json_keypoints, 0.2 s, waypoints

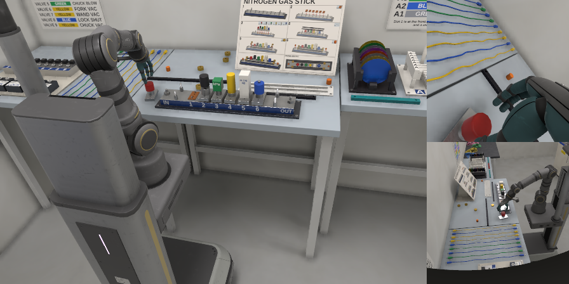R 430 140 937, 0 0 -100, 98 19 0, 49, tips 13 8 105, 18 70 106, 3 70 105. Base. Camera -613 -476 1509, 74 27 -62, 27 -96 -9
{"arm": {"points": [429.7, 140.6, 1056.6, 395.8, 133.5, 936.7, 463.5, 146.6, 936.6], "thumb": [12.5, 8.4, 104.8], "index": [17.6, 69.7, 105.9], "middle": [2.9, 70.2, 105.2]}, "base": [0.0, 0.0, 0.000]}

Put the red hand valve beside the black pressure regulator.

{"arm": {"points": [430.0, 139.3, 1056.4, 396.1, 132.2, 936.4, 463.9, 145.3, 936.4], "thumb": [12.6, 8.2, 104.8], "index": [17.5, 69.4, 105.8], "middle": [2.9, 70.4, 105.2]}, "base": [-0.1, -0.1, 0.000]}
